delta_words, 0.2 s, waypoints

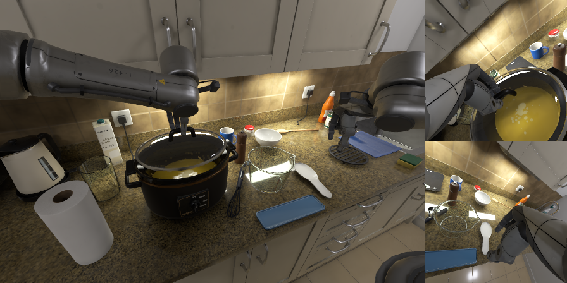R 364 287 461, 0 100 0, 20 0 98, 31, tips 13 18 134, 16 84 135, 6 47 80, -11 43 71. L -98 281 521, -1 100 0, 35 0 -94, 7, tips 17 -39 134, 25 -63 135, 6 -63 135, -11 -64 131. Base. Camera 1498, 0 53 85, 100 0 0

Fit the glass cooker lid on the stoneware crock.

R right 0 tipaway 0t500501499m500500500r500500500 L up 3 close 7t499484494i499508497m499507497r500501499 B500500500
